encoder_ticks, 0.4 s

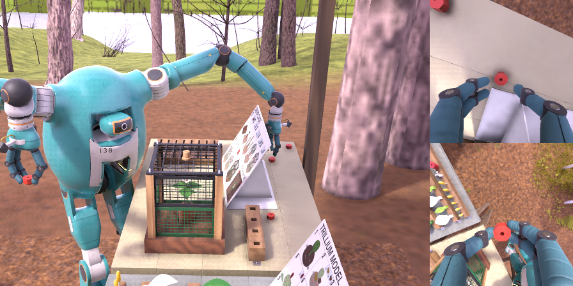R joints 120 81 -95 72 -69 101 -17, 499 -423 352, -1 -1 -100, -84 -54 1, 19, tips 0 -19 145, 12 18 146, -12 17 147. L joints 76 110 -109 80 -58 53 -47, 274 684 58, 0 -1 -100, 94 -34 0, 40, tips 0 29 145, 12 -28 147, -12 -28 147. Torso joints 472. Base. Camera 1715 -745 974, -73 56 -40, 60 80 2
3412,2969,969,2871,1262,3197,1852,19,0,-19,145,12,18,146,-12,17,147,2908,3297,809,2961,1387,2653,1512,40,0,29,145,12,-28,147,-12,-28,147,472,0,0,2048

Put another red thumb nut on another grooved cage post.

3412,2969,969,2870,1262,3197,1852,4,0,-5,140,12,7,142,-12,6,143,2900,3287,805,2955,1395,2641,1513,40,0,29,145,12,-28,147,-12,-28,147,472,0,0,2048
